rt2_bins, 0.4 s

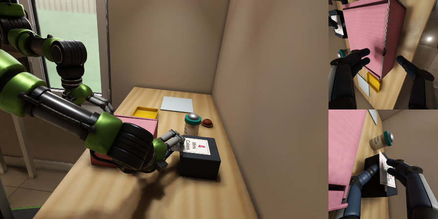R 648 -148 78, 71 67 -20, 34 -8 94, 15, tips 0 -16 146, 12 15 146, -12 16 146. L 413 -31 91, 60 -16 -79, -76 19 -62, 60, tips 0 39 145, 12 -37 146, -12 -38 146. Base. Camera 511 -622 418, 17 89 -42, 98 -15 8

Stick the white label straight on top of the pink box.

0 128 128 128 128 128 128 253 128 133 128 128 123 128 128 126 128 128 128 128 128 128 128 135 128 128 128 128 128 128 128 128 128 128 128 128
